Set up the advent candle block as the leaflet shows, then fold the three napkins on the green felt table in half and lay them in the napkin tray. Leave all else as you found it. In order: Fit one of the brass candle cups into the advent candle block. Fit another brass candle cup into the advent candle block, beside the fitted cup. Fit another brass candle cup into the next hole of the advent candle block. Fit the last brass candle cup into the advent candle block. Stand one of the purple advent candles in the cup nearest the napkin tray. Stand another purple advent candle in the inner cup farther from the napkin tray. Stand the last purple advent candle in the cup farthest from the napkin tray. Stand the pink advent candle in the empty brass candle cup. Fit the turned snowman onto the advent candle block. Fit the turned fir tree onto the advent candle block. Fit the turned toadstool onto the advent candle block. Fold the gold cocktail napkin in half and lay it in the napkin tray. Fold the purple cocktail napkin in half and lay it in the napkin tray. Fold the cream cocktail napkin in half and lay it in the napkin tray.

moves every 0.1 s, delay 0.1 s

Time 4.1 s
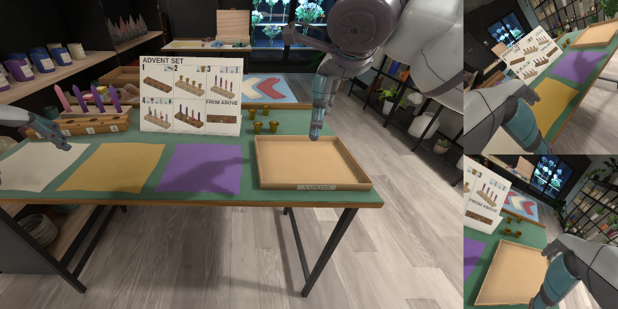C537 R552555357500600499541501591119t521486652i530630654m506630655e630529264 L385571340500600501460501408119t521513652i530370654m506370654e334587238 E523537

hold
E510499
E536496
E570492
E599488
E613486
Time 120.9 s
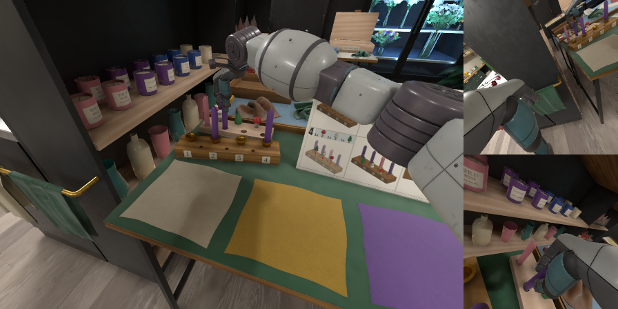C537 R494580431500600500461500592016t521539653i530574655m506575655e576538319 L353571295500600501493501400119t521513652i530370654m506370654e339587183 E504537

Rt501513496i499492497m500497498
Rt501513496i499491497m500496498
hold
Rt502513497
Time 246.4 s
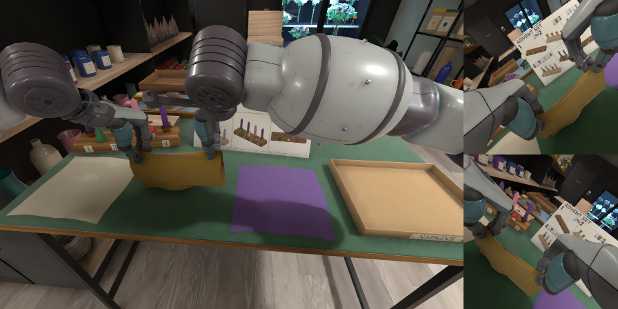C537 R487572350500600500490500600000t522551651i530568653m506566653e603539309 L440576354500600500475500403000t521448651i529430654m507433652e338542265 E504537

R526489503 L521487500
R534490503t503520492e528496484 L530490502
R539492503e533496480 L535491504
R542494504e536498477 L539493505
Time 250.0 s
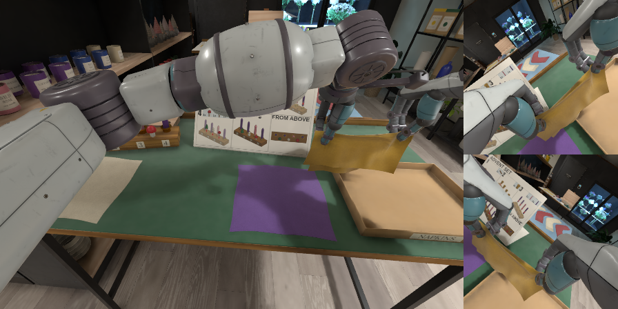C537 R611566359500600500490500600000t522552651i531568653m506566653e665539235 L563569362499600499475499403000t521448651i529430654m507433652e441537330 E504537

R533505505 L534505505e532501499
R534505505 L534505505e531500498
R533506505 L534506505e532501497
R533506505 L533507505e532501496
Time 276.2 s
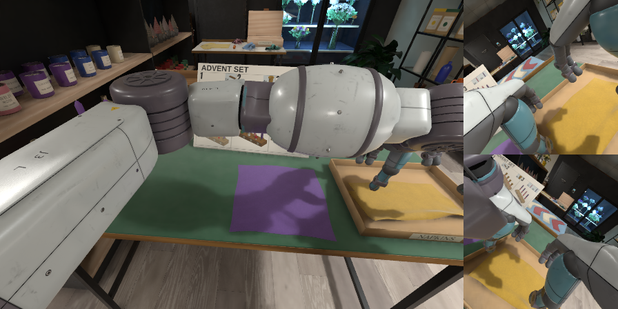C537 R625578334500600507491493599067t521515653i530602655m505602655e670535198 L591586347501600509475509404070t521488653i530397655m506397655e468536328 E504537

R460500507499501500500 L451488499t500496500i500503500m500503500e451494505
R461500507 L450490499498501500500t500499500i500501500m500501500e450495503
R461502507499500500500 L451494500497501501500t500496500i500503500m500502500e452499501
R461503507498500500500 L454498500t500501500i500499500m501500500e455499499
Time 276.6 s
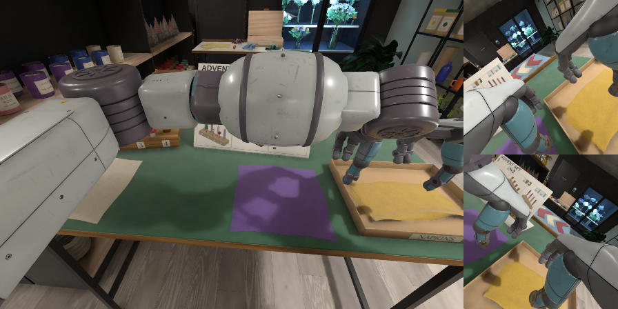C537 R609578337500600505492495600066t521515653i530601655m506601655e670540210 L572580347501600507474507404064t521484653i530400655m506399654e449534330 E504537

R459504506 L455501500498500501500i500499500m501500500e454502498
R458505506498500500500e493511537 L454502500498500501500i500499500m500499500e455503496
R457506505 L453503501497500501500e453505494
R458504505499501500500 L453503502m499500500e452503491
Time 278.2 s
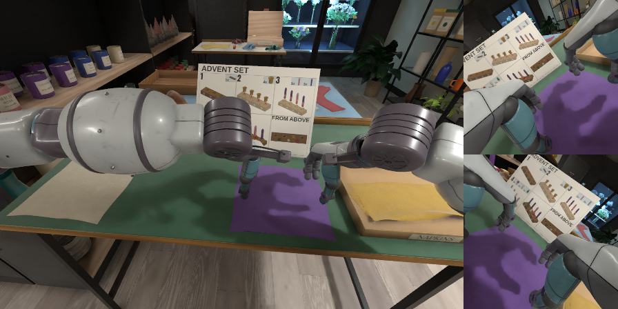C537 R557598343500600500494500600065t521515653i530601655m506601655e655559254 L511597349500600500472500404065t521485653i530400655m505399655e387545315 E504537

R499507500 L498508499500501500500
hold
R500500500
hold
hold
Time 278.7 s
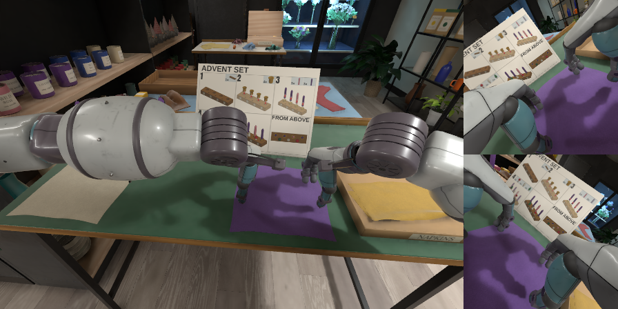C537 R557601343500600500494500600065t521515653i530601655m506601655e655561254 L510600348500600500471500404065t521485653i530400655m505399655e386546314 E504537

R500502500 L500502501
R500505500 L500505501
R500507500 L500507501
R500507500 L500507501
R500505500 L500505501
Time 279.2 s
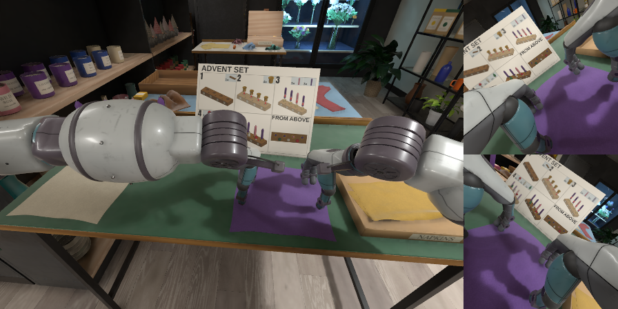C537 R557603343500600500494500600065t521515653i530601655m506601655e655562254 L510602349500600500471500404065t521485653i530400655m505399655e386547314 E504537

R500504500 L500504500
R500503500 L500503500
R500503500 L500503500
R500503500 L500502500
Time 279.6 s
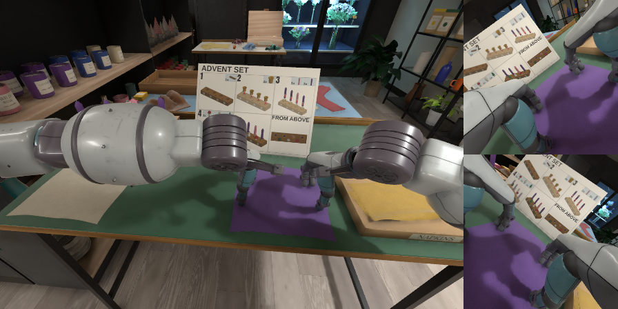C537 R557604343500600500494500600065t521515653i530601655m506601655e655563254 L510603349500600500471500404065t521485653i530400655m505399655e386549314 E504537

L500502500
R500502500 L500503500
Lm501500500
R500501500
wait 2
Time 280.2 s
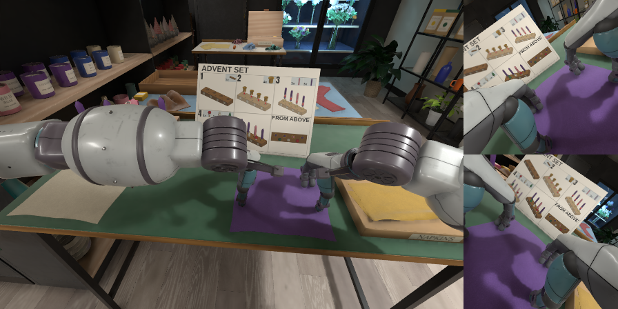C537 R557605343500600500494500600065t521515653i530601655m505601654e655563254 L510604349500600501471501404065t521485653i530400655m506400654e386549314 E504537

L500502500t500499500i500501500
Rt500504500i500497500m500498500 Lt500495500i500504500m500501500
Rt501509500i500494500m500497500 Lt501490500i500506500m500503500
Rt501513499i500492499m500495499 Lt501488499i500508499m500504500
Rt501514498i500492499m500494499 Lt501484497i500512498m500506499
Rt500509499 Lt500489498i500510499m500506499
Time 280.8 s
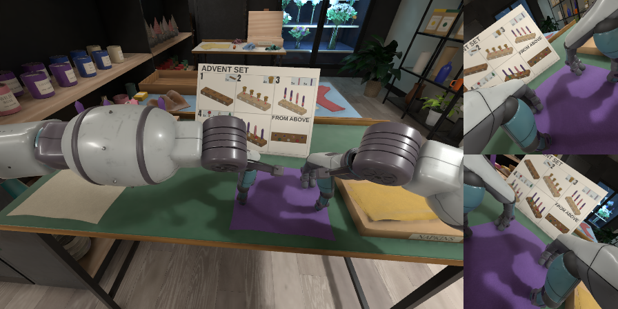C537 R557605343500600500493500600056t522521653i530595654m506598654e655563254 L510604349500600501471501404055t522478653i530403655m506402654e386549314 E504537

Rt499495501i500502501m500499501 Lt500495500i500505500m500506500
Rt499491502i500504501 Lt500501501i500501501m500505500
R500501500t499496501i500501501 Lt500503501
Rt499496500i500499500m500498500 Lt500505500i500498500m499501500
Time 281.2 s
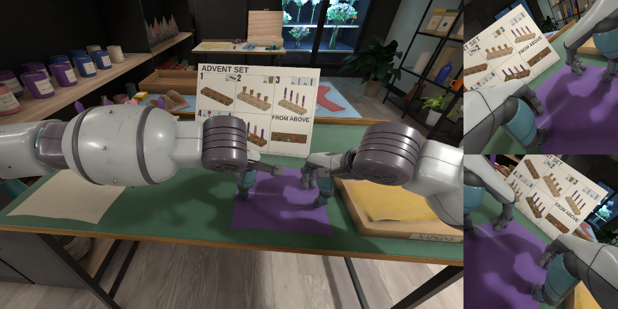C537 R557605343500600500494500600047t522527653i530593654m506595654e655563254 L510604349500600501471501404038t522468652i530412654m506406654e386549314 E504537

Rt500496500i500499500 Lt499508501i500496501m499499501
Lt499507501i500495501
Li500495501m500498501
Rt500496501 Li500494500
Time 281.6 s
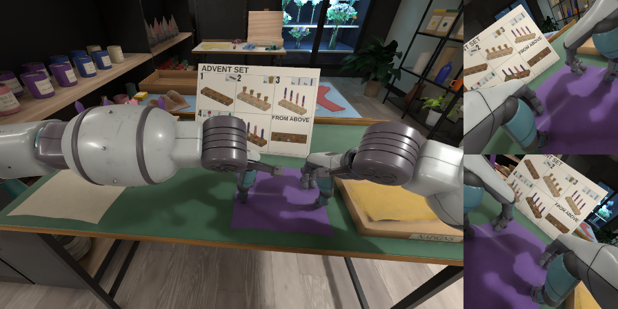C537 R557605344500600500494500600050t521523653i530594655m506594655e655563254 L510604349500600501471501404046t521475653i530411654m506407654e386549314 E504537

Li500494500
hold
Rt500501500i500499500 Lt500499500i500499500m500500501
Rt500505499i500496499m500498499
Rt500508499i500494499m500497499
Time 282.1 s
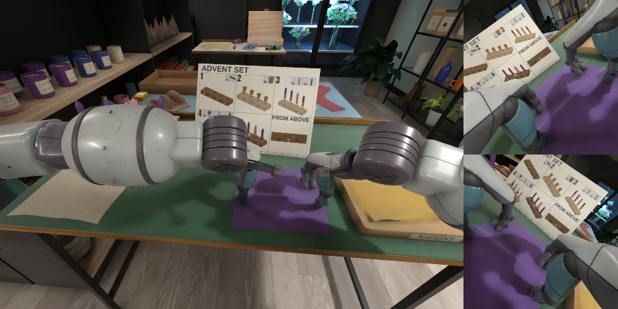C537 R557605344500600500494500600050t521523653i530593655m506594655e655563254 L510604349500600501471501404049t521477653i530406654m506408654e386549314 E504537

Rt500507499 Li500501500
Rt501510499i500495500m500497500 Lt500498500i500503500m500502500
Rt501509499i500496500m500497500 Lt500497500i500501500m500501500
Rt500497501i500503501m500500501 L500503500t501492499i500504500m500503499
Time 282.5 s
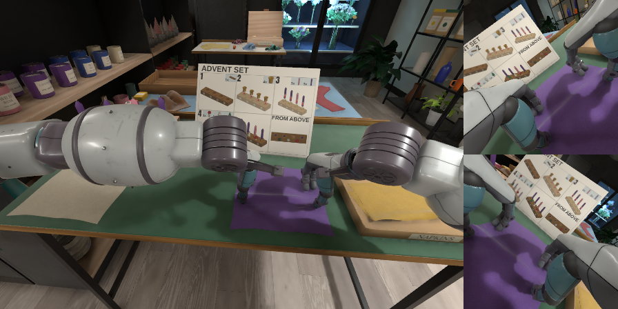C537 R557605343500600500494500600041t521528653i530587654m506591654e655563254 L510604349500600501471501404048t521476653i530407654m506408655e386549314 E504537

Lt501488498i500506499m500505499
Ri500503501m500500501 Lt501486497i500508499m500506499
Rm500499500 Li500509499m500505499
Rt499499500i500498500m500497500 Lt500493499i500509499m500504500
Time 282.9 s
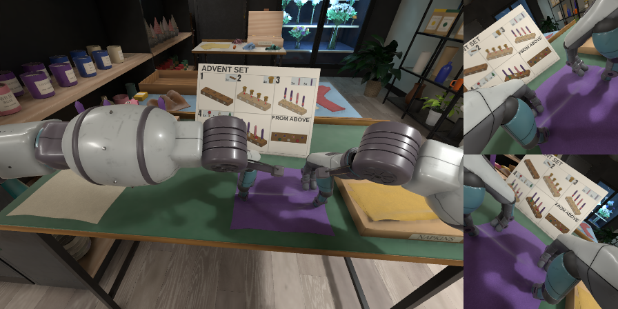C537 R557605343500600500494500600040t522530653i530589655m506590655e655563254 L510604349500600501471501404033t522464652i530410654m506413654e386549314 E504537

Rt500503499i500497499m500498499 Lt500497500m500503500
Rt500507499i500495499m500498499 Lt500500501i500504499
Lt499503501i500503500m500502500
Rt500509498i500495499m500498499 Li500501500m500501500
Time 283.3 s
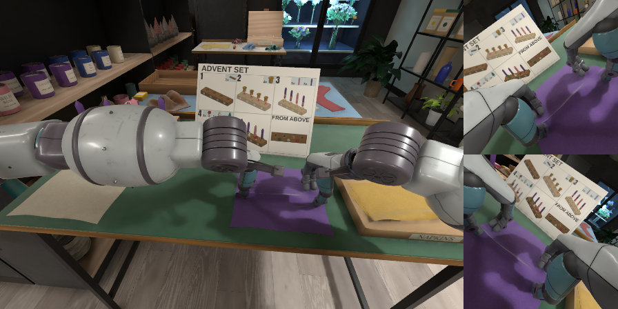C537 R557605343500600500494500600036t522530653i530586654m506587654e655563254 L510604349500600501471501404022t522459651i530416654m506417653e386549314 E504537

R500502501500501500500t501511498i500495499m500497500 Lt499505501m500499500
Rt501508498 Lt499507502i500499501m500497501
Rt500504500i500498500 Lt500508502
Rt499499501i500499500 Lt500506501
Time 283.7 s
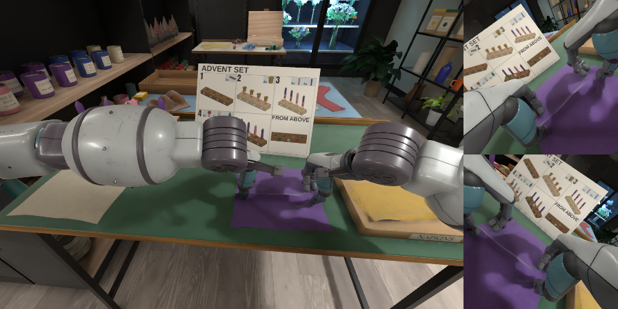C537 R557605343500600500494500600022t522541651i530581653m506585654e655563254 L510604349500600501471501404027t521464652i530416654m506416654e386549314 E504537

Rt499497501i500500501 Lt500505501
Rt500496501m500499500 Lt500505500i501498500
Lt500503501i501499501m500500501
R500502501t500497501i500501500 L500503501
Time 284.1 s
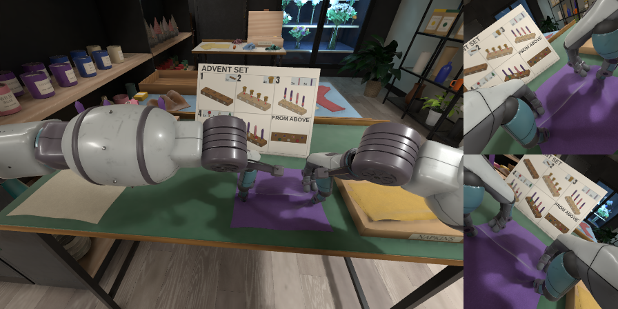C537 R557605343500600500494500600023t522539652i530581654m506584654e655563254 L510604349500600501471501404032t521468653i530416654m506415654e386549314 E504537

R500502503t499496501i500502500 L500503502t500500501m500501500
R500502504t499495501m500500501 Lt500497500i500502500m500501500
R500502504t500497501 L500503502t500494498i500503499m500502499
R501502504501500500500t500498501m500499501 L501503503
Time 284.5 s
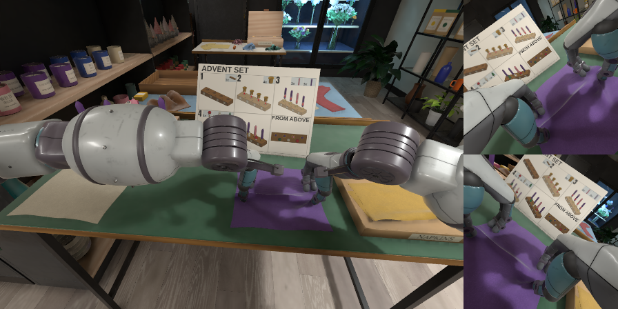C537 R557605344500600500494500600027t522536653i530582654m506584654e655563255 L510604349500600500471500404032t522469654i530417655m506416654e386549315 E504537

R501502504 Lt500494499i500504499m500502500
R501502504t500502499 L500502502t500494499i500504499m500502500
R501503505t500508499i500497500m500498499 L500502502t501490498i500507498m500503499
R501503505t500512497i500494499m500497498 L500502502t501489497i499508498m500504499
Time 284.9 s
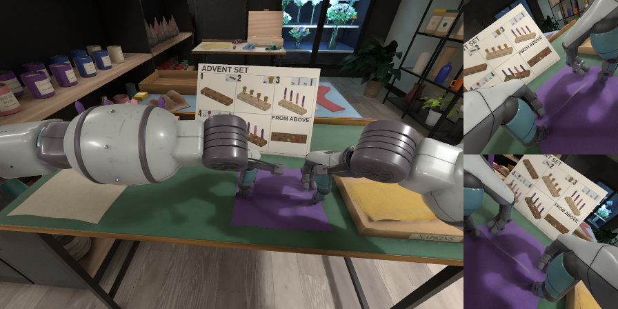C537 R557605345500600500494500600030t522532654i530583654m506583655e654563255 L510604350500600501471501404022t522462652i530420654m506419654e386549315 E504537

R501503505t501517496i500492498m500496498 L500502502501500500500
R501502505t501517496i500492498m500495499e500497501 L500501502t500496499m500503500
R500501505t501509498i500497499m500498500 L500501502
R500500504501500500500t501508498i500496499m500497500 Lm500502500
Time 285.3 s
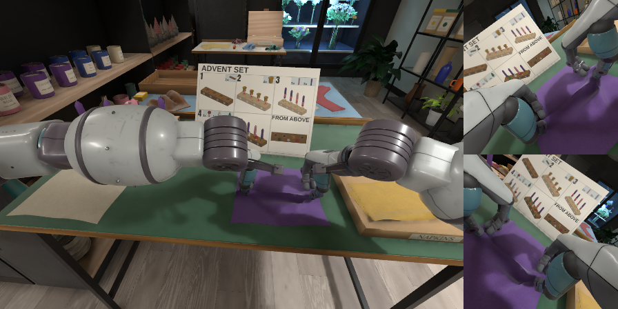C537 R557605346500600500494500600014t522543651i530576653m506579653e654563256 L510604351500600501471501404006t523452650i529427652m506422653e386549314 E504537

R500500503t500504499m500497500 L500500502t500501501i500500501
R501500502501500500500t500501500i500499500m500498500 L500500501t500502501i500499501
Rt499497501i500501501 Lt499503502m500500501
Rt499495502i500502502 Lt499504501i501498501
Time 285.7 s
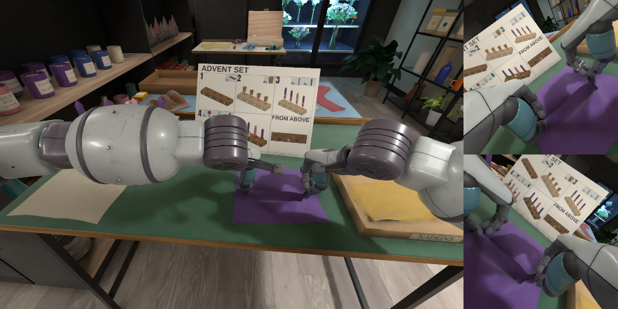C537 R557605348500600501494499600002t523551649i530572652m506575653e654563256 L510604351500600501471501404006t523453650i529428653m506425653e386549314 E504537

Rt499494503i500503502m500501501 Lt499504501
Rt499495502i500503501 Lt499504501i500498501
Rm500500501 Lt500503501i500498501m500499501
Lt500503501
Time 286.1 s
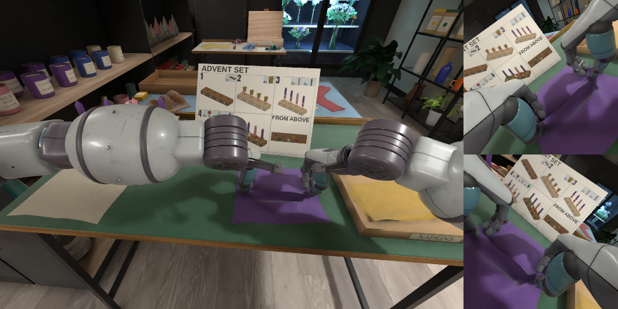C537 R557605348500600502494498600008t522547652i530574654m506576654e654563256 L510604351500600501471501404010t522456652i530426653m506425654e387549315 E504537

R500501500t500496501 Lt500504501i500498501
R500499500 L500499500
R500496500t500495502i500501501 L500497500
R500494500 L500495501
R500494500t499495501i500502501m500502501 L500494500t500503501i500497500m500498500e501493501
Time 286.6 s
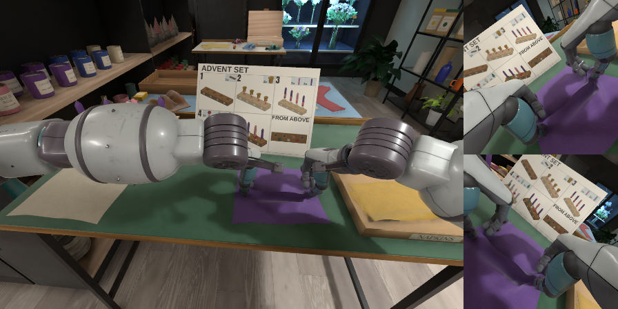C537 R557604348500600502494498600013t522543653i530576654m506575654e654563256 L510603351500600501471501404015t522459653i530425654m506424654e386549314 E504537

R500496499t500494500i500503500m500504500 L500496499500499500500t500505501i500495500m500495500
R500499499500499500500t500498500i500499500m500501500 Lt500502500i500498500m500498500
Rt500497500i500502500m500503500 L500500498500499500500t500504500i500496500m500496500
R500500499500499500500t500499500i500501500m500501500 L500500498500499500500t500501500i500499500m500499500
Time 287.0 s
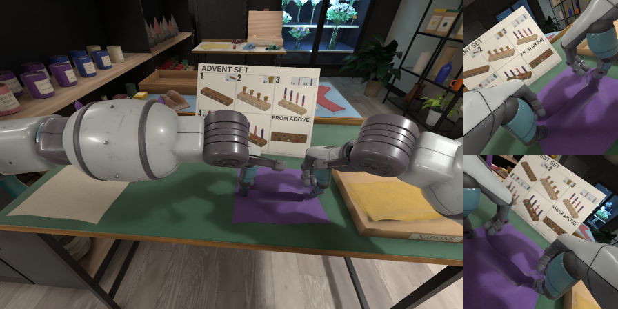C537 R557603348500600502494498600020t521538653i530578655m506578654e654562256 L510602351500600501472501404022t521463653i530421654m506421654e387547315 E504537

R500500499500499500500t500496500i500505500m500504500 L500500498t500505500i500496500m500496500
R500500499t500499500i500501500m500501500 L500500498500499500500t500502500i500499500m500499500
R500500499500499500500t500496500i500503500m500503500 L500500498t500505500i500496500m500496500
R500500499500498500500t500499500i500501500m500501500 L500500498500499500500t500501500i500499500m500499500
